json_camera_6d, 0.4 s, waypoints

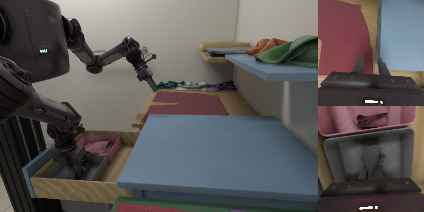R -324 261 750, 6 89 45, 98 2 -17, 17. L -17 -89 1015, 55 83 9, -14 20 -97, 40. Base. Camera 510, -4 -94 -33
{"right": {"position": [-0.324, 0.261, 0.750], "rotation": [0.164, -0.450, 0.878, 0.985, 0.022, -0.173], "gripper": 0.017}, "left": {"position": [-0.017, -0.089, 1.015], "rotation": [0.822, -0.521, -0.229, -0.143, 0.201, -0.969], "gripper": 0.040}, "base": [0.000, 0.000, 0.000]}

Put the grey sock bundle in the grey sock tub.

{"right": {"position": [-0.324, 0.265, 0.751], "rotation": [0.169, -0.443, 0.881, 0.984, 0.024, -0.177], "gripper": 0.070}, "left": {"position": [-0.017, -0.089, 1.015], "rotation": [0.822, -0.522, -0.229, -0.145, 0.196, -0.970], "gripper": 0.040}, "base": [0.000, 0.000, 0.000]}
